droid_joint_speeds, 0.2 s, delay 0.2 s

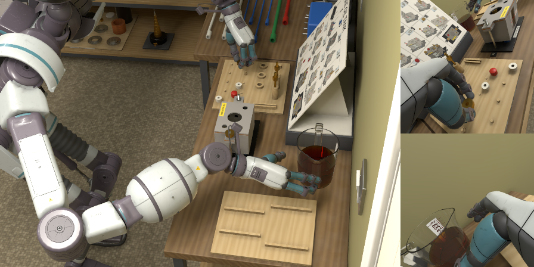R joints 82 56 -57 108 18 -46 129, 878 -229 942, 58 65 -49, 75 -67 0, 116, tips 22 -11 153, 30 126 155, 6 126 154. L joints 144 73 -120 122 85 -44 9, 638 272 926, -1 1 -100, -75 66 1, 17, tips 21 -38 153, 34 -75 155, 9 -76 154. Torso joints 379. Base. Camera 934 -1411 2238, -19 69 -70, 98 20 -7

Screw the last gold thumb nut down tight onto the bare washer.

[0.00, 0.00, 0.00, 0.00, 0.00, 0.00, 0.00, 0.02, 0.000, 0.000, 0.000, 0.000, 0.000, 0.000, 0.000, 0.000, 0.000, -0.06, -0.34, 0.18, 0.21, -0.69, -0.64, 1.68, 0.98, 0.000, 0.000, 0.000, 0.000, 0.000, 0.000, 0.000, 0.000, 0.000, 0.000, 0.000, 0.000, 0.00]
